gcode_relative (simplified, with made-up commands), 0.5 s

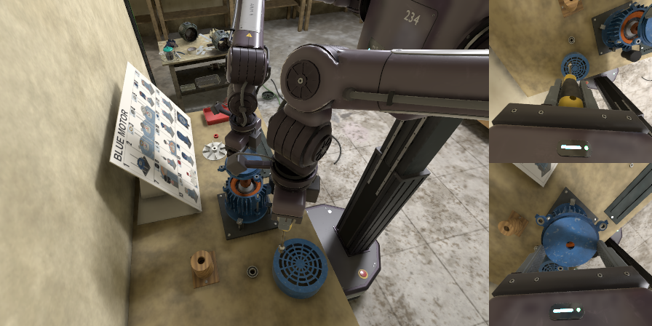R 468 -11 275, 0 0 -100, -70 -71 0, 96. L 447 247 385, -1 -1 -100, -42 -91 1, 33. Base. Camera 570 474 821, -13 -65 -75, -97 23 -3

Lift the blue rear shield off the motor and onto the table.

T1 G91 G1 X2.0 Y-74.1 Z-1.0 A0.0 B0.0 C0.0 S86.3
T2 G91 G1 X0.1 Y-0.9 Z0.1 A0.0 B0.0 C0.0 S0.0
